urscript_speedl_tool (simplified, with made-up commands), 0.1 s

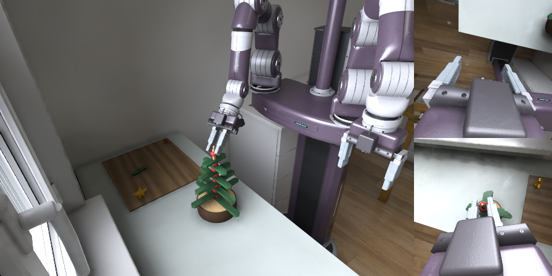R -7 485 718, -40 70 -59, -83 0 56, 21. L 345 412 486, 0 100 0, -58 0 82, 94. Base. Camera 1529, -3 52 85, 100 6 0

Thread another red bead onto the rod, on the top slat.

right: speedl(in_tool([-0.019, 0.001, 0.031, 0.01, -0.02, 0.01]), a=5)
right: rq_move(219)
left: speedl(in_tool([0.010, -0.003, 0.003, 0.00, 0.00, 0.00]), a=5)
left: rq_move(0)
set_base([0.000, 0.000, 0.00])
